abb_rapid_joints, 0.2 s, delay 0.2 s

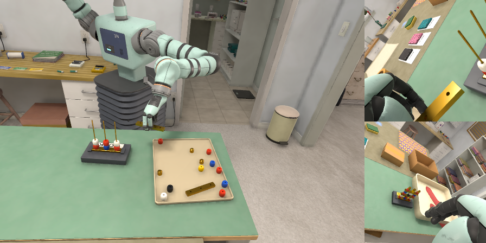R joints 151 47 -86 89 -107 111 -143, 406 4 474, 0 0 -100, 100 0 0, 81, tips 13 -10 103, 18 89 104, 3 90 105. L joints -13 84 26 106 91 -75 50, 426 541 124, 0 0 -100, -96 -28 0, 5, tips 15 -26 90, 15 -50 91, 5 -37 53. Torso joints 237. Base. Camera 882 936 536, -73 -44 -53, -56 82 9
T_ROB_R: MoveAbsJ [150.9,47.1,-85.7,88.6,-107.4,111.2,-142.5], vmax, fine, tool0;
T_ROB_R: g_MoveTo 80.6;
T_ROB_R: Set_thumb [12.6,-10.3,103.3];
T_ROB_R: Set_index [17.8,89.0,104.3];
T_ROB_R: Set_middle [3.4,89.6,105.3];
T_ROB_L: MoveAbsJ [-13.0,83.7,25.9,106.0,90.6,-75.4,49.9], vmax, fine, tool0;
T_ROB_L: g_MoveTo 5.5;
T_ROB_L: Set_thumb [14.9,-25.9,89.9];
T_ROB_L: Set_index [15.1,-50.5,91.2];
T_ROB_L: Set_middle [5.5,-37.4,53.3];
Set_torso [237.3];
Set_base [0.0,0.0,0.0];

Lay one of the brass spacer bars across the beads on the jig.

T_ROB_R: MoveAbsJ [150.9,47.0,-85.6,88.6,-107.4,111.2,-142.4], vmax, fine, tool0;
T_ROB_L: MoveAbsJ [15.6,96.9,-3.8,111.1,90.2,-81.9,81.9], vmax, fine, tool0;
T_ROB_L: g_MoveTo 0.0;
T_ROB_L: Set_thumb [15.5,-32.1,87.0];
T_ROB_L: Set_index [16.3,-43.9,88.1];
T_ROB_L: Set_middle [5.5,-37.0,53.5];
